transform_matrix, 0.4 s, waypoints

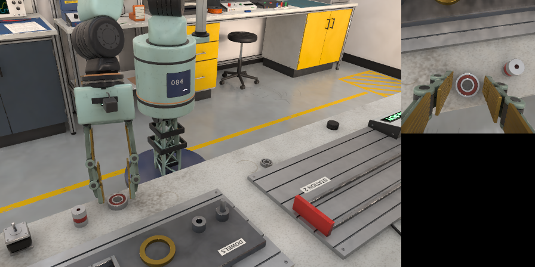R 751 -518 894, 34 -11 -93, -30 -95 0, 57. Camera 1328 -677 1389, -71 48 -51, 54 84 3
matrix: 0.891 -0.297 0.344 0.751 -0.278 -0.955 -0.106 -0.518 0.360 -0.001 -0.933 0.894; gripper: 0.057

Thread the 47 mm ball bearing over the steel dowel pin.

matrix: 0.890 -0.298 0.346 0.752 -0.278 -0.955 -0.108 -0.518 0.362 0.000 -0.932 0.881
